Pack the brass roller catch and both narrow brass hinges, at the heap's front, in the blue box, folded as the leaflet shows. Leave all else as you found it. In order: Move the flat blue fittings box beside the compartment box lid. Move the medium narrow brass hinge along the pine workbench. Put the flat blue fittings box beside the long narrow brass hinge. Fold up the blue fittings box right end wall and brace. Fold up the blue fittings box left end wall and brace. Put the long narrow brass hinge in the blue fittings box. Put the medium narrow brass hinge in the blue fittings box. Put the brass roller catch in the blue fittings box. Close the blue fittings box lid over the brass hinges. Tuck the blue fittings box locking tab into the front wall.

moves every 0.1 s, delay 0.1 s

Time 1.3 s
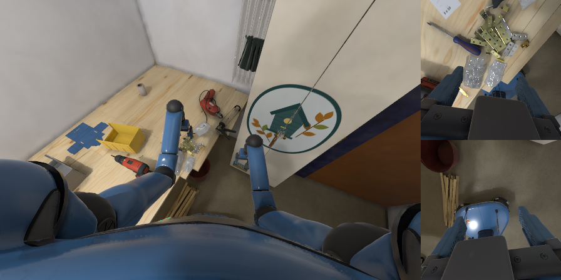C557 R551700338500600500600500490094e553652259 L458675370500600500600500490094e451642294

hold
hold
hold
hold
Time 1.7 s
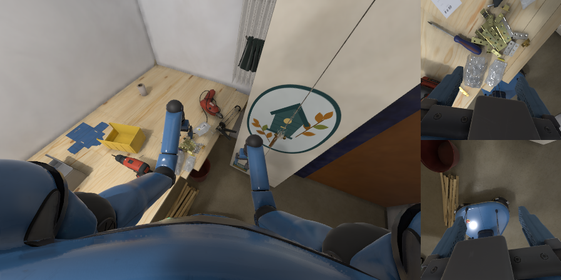C557 R551699339500600500600500490094e554652260 L458675371500600500600500490094e452642295

hold
hold
hold
hold
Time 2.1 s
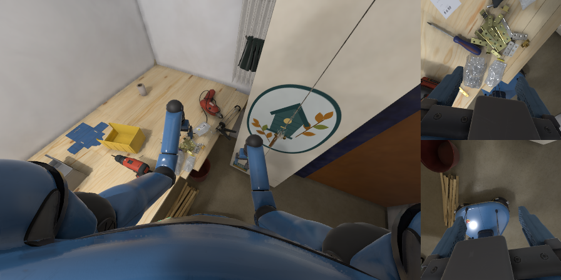C557 R551699339500600500600500490094e554652259 L458675371500600500600500490094e451642295

hold
L486498499502497500460
L470496498504494501460
L457495496505492501460
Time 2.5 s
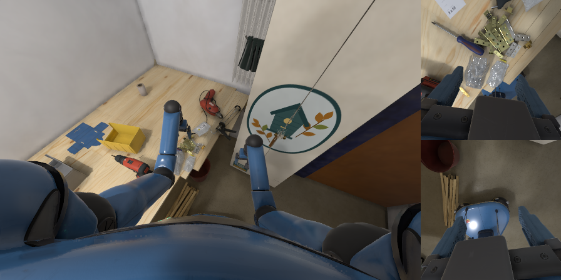C557 R551699339500600500600500490094e553652259 L453674370500600502600500493094e450642294

L449495495506491501500
L447495495506491501500
L448495494506491502500
L448494495507490502500
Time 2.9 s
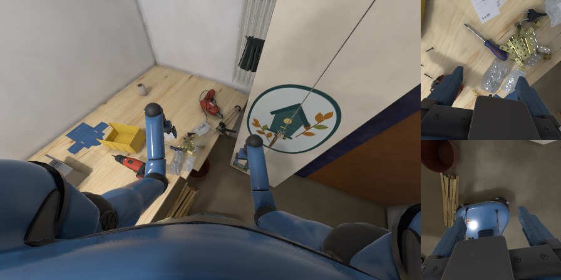C557 R551699339500600500600500490094e554652260 L432672368498599511600501507092e443645289

L448494495507490502460
L448495494506490502460
L446496494506490501460
L446496495506491501469
